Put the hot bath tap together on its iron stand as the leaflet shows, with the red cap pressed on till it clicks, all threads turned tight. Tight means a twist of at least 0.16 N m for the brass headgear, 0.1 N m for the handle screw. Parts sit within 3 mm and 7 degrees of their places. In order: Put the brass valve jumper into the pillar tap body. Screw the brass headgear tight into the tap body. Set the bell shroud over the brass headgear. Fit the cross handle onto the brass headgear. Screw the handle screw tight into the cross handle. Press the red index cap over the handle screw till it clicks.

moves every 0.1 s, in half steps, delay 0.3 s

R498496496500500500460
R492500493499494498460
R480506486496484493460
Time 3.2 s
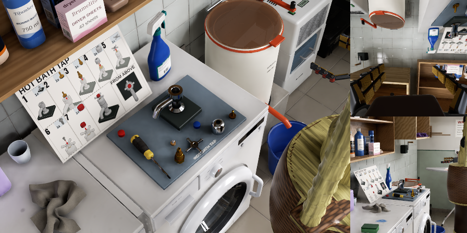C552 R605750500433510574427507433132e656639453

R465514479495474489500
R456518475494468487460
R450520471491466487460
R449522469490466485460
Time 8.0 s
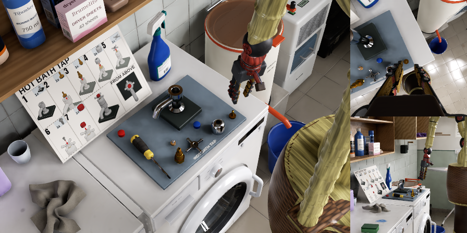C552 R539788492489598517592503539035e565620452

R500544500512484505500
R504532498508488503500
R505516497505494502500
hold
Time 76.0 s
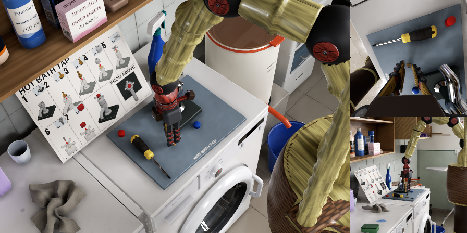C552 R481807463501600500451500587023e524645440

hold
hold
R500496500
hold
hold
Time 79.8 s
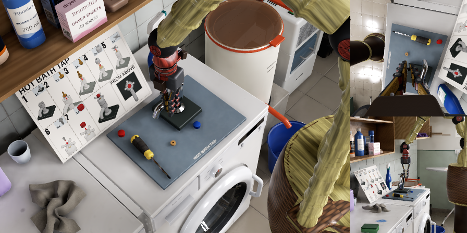C552 R482773470500600500414500550010e538623435

R513460594500470500500
R513472585500474500500
R512488570500476500500
R510508539503484501500
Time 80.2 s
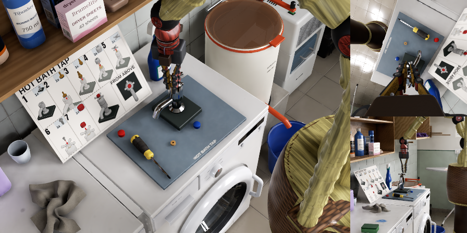C552 R484763486500600499404500527010e544620439

R506522513503490501500
R504516498
R503504496
hold
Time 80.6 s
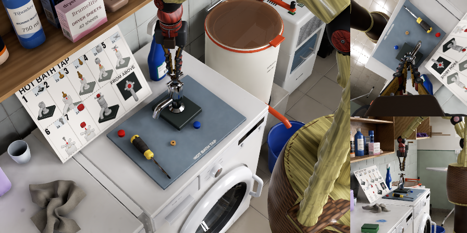C552 R486762499500600499401500513010e545622446

hold
hold
hold
R502498499
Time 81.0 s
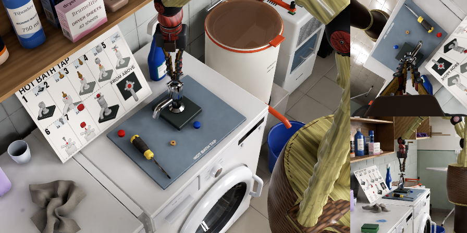C552 R486764498500600500401500511010e544623447

R501500497
R501502497
R502504499
R504508500
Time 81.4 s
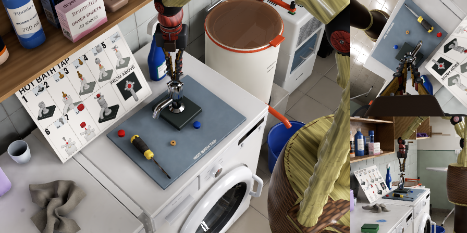C552 R486764499500600500401500512010e544623447

R504508500
R502508499
R502508499
hold
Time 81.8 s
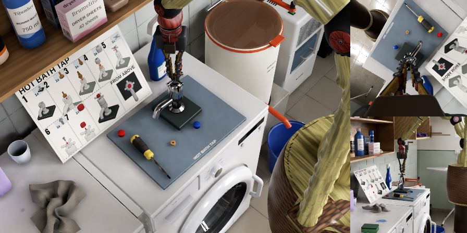C552 R486766498500600500401500512010e543624447

R504500498
hold
hold
R504500498500516500500
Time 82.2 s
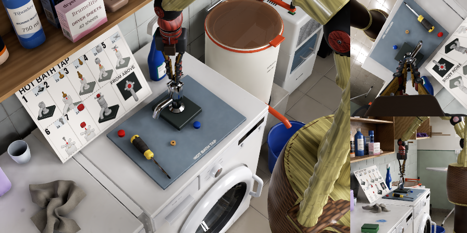C552 R486768498500600500401500512010e543625448

R502500499500534500500
R500500500500560500500
R500500500500580500500
R501500502500590500500
R501500502499590498500
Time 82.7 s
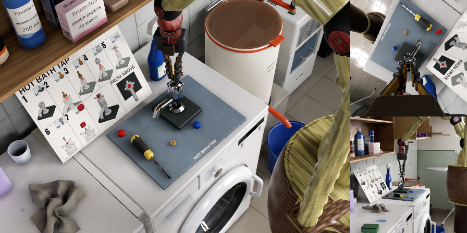C552 R486768498500600500403500523010e543626448

R501500502499592498500
R502500504502592499500
R502500504502592499500
R502500504502592499500
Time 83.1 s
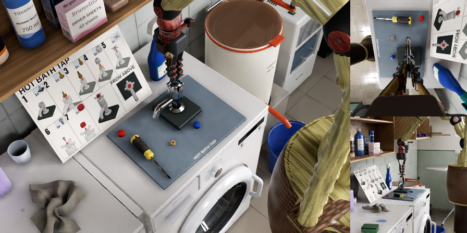C552 R485768499500600499433500574010e542626448

R504500505500592500500
R504500505500592500500
R504500505502592499500
R506500504502592499500
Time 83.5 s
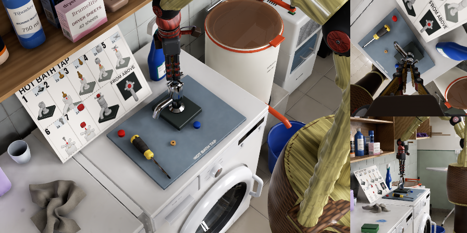C552 R485768500500600500493500600010e542627449

R506500504502592499500
R506500504500592500500
R508500503500592500500
R508500503502592499500
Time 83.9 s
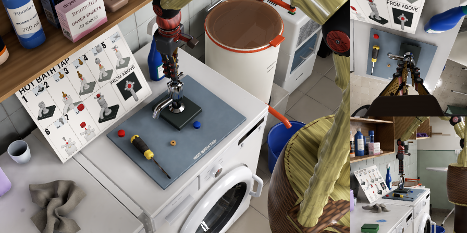C552 R485768500500600500555500583010e542627449

R507500501501590497500
R507500501501590497500
R509500500502592499500
R509500500502592499500
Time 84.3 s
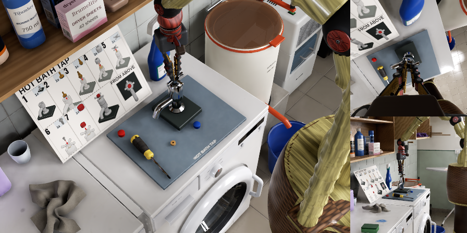C552 R486768501500600500595501532010e542627450

R508500498502592499500
R508500498502592499500
R507500496502592499500
R507500496500592500500
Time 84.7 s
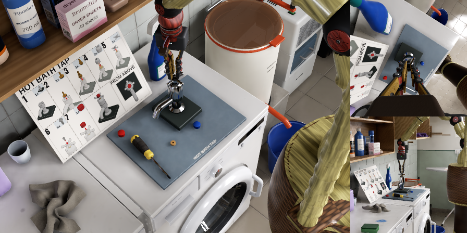C552 R486768501500600500595500468010e543627450

R507500496500592500500
R507500496501592497500
R505500496501592497500
R505500496501592497500
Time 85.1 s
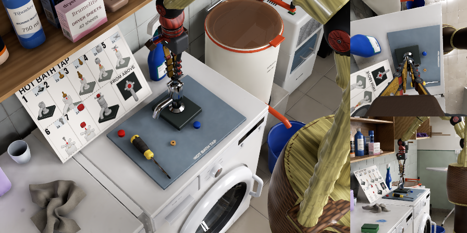C552 R487768500500600500555500416010e543626449

R505500496502592499500
R505500496502586499500
R503500496500556500500
R504500498
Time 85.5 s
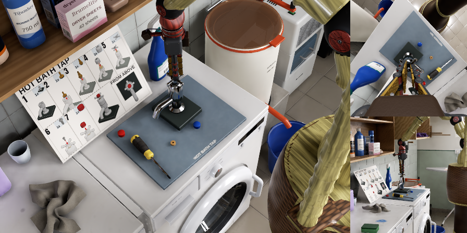C552 R487768500500600500500500400010e543626449

hold
hold
R504498500500500500510
R504496498500500500506
